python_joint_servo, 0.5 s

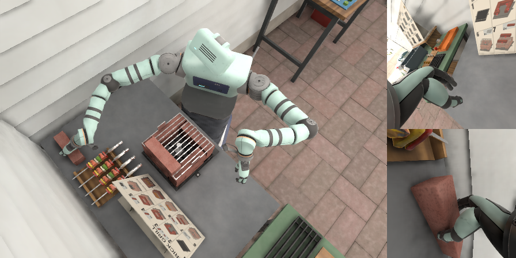R joints 67 72 -55 62 62 -81 59, 624 -609 30, -27 -48 -83, 87 -49 0, 51, tips 13 9 105, 20 72 105, 6 72 105. L joints 104 76 -65 115 112 -117 129, 560 235 219, -2 -6 -100, -88 -48 5, 24, tips 12 -21 105, 20 -57 105, 5 -58 105. Torso joints 130. Base. Camera 905 70 1295, -42 -7 -91, -28 96 6
right.servo_j([1.178, 1.264, -0.968, 1.083, 1.078, -1.413, 1.034])
right.gripper.move(0.051)
right.move_thumb(0.013, 0.009, 0.105)
right.move_index(0.020, 0.072, 0.105)
right.move_middle(0.006, 0.072, 0.105)
left.servo_j([1.817, 1.332, -1.132, 2.003, 1.947, -2.039, 2.253])
left.gripper.move(0.024)
left.move_thumb(0.012, -0.021, 0.105)
left.move_index(0.020, -0.057, 0.105)
left.move_middle(0.005, -0.058, 0.105)
torso.move(0.130)
base.move(0.000, 0.000, 0.000)

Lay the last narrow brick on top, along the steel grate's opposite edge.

right.servo_j([1.274, 1.353, -0.953, 1.213, 1.198, -1.514, 0.934])
right.gripper.move(0.036)
right.move_thumb(0.015, 0.047, 0.093)
right.move_index(0.018, 0.053, 0.103)
right.move_middle(0.005, 0.050, 0.100)
left.servo_j([1.813, 1.339, -1.130, 2.010, 1.945, -2.035, 2.252])
left.move_thumb(0.012, -0.021, 0.104)
left.move_index(0.019, -0.057, 0.105)
left.move_middle(0.005, -0.057, 0.105)
